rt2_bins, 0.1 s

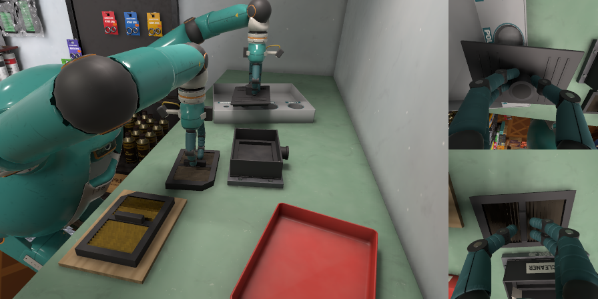R 411 -35 40, 0 0 -100, -8 100 0, 20, tips 0 -18 145, 12 18 146, -12 18 146. L 527 310 119, 0 0 -100, 9 -100 0, 23, tips 0 20 145, 12 -14 145, -12 -26 147. Base. Camera 587 -649 402, -14 87 -47, 99 17 1

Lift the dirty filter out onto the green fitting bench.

0 127 123 140 128 128 128 200 128 128 128 128 127 128 128 127 128 128 128 128 128 128 128 239 128 128 128 128 128 128 128 128 128 128 128 128
